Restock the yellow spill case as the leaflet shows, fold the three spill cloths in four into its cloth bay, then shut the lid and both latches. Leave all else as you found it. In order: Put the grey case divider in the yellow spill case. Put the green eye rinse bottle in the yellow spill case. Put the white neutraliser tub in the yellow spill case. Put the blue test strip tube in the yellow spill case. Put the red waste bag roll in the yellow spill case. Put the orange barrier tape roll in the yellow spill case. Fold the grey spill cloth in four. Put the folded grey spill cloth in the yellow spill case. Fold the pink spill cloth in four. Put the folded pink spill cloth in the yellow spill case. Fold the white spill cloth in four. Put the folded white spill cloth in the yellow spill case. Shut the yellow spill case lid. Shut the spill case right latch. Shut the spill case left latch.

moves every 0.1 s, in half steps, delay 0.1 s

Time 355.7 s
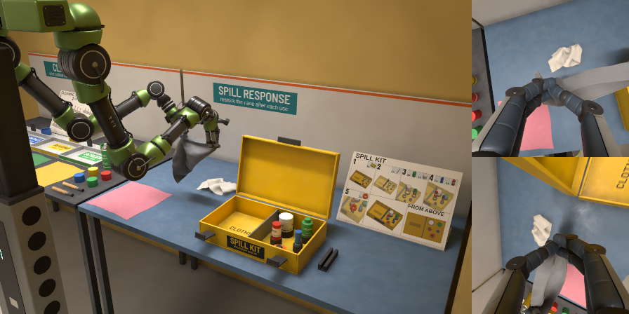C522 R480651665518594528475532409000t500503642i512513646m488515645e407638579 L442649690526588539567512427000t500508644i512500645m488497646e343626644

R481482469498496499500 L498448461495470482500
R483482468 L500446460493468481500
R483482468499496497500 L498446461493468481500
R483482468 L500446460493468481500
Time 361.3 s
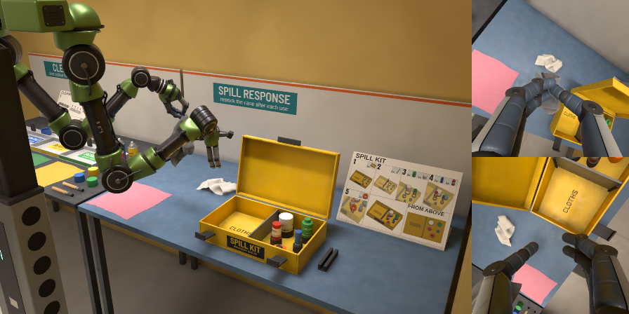C522 R482652618514597521496522403037t500473645i512526646m488526647e400642564 L443620669530584545595477481000t500507644i512500645m488497647e343629631

hold
hold
hold
hold
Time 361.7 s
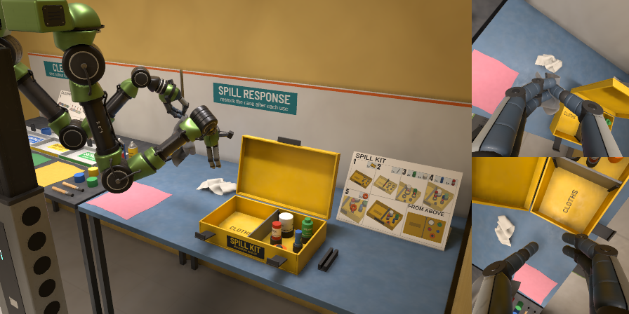C522 R482652618514597521496522403037t500473645i512526646m488526647e400642564 L443620669530584545595477481000t500507644i512500645m488497647e343629631

hold
hold
hold
hold
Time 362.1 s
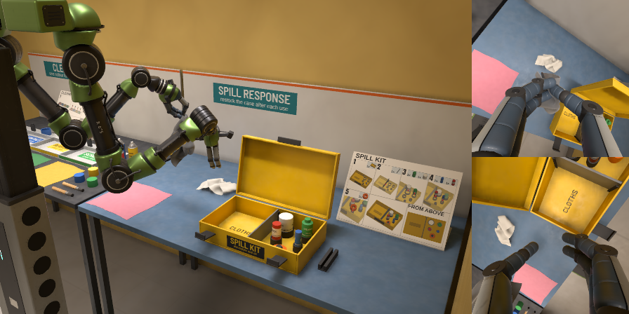C522 R482652618514597521496522403037t500473645i512526646m488526647e400642564 L443620669530584545595477481000t500507644i512500645m488497647e343629631

hold
hold
hold
hold
